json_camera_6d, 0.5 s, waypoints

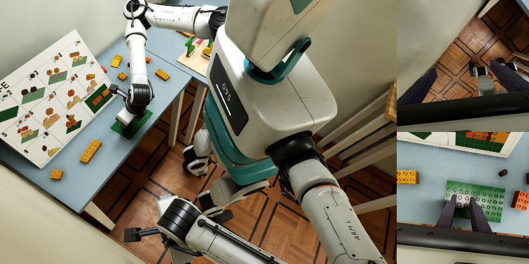R -287 -42 989, -41 28 87, 51 -72 48, 30. L -70 271 637, -16 47 87, -33 -86 40, 128. Base. Camera 927, 16 -47 -87
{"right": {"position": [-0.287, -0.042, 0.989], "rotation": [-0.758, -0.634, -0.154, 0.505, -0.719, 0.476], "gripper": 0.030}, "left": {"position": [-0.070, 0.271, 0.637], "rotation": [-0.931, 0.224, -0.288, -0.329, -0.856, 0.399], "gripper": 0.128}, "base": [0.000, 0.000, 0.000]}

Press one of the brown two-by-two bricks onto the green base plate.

{"right": {"position": [-0.288, -0.035, 1.002], "rotation": [-0.759, -0.633, -0.151, 0.505, -0.720, 0.476], "gripper": 0.020}, "left": {"position": [-0.070, 0.270, 0.637], "rotation": [-0.931, 0.224, -0.288, -0.329, -0.856, 0.399], "gripper": 0.128}, "base": [0.000, 0.000, 0.000]}
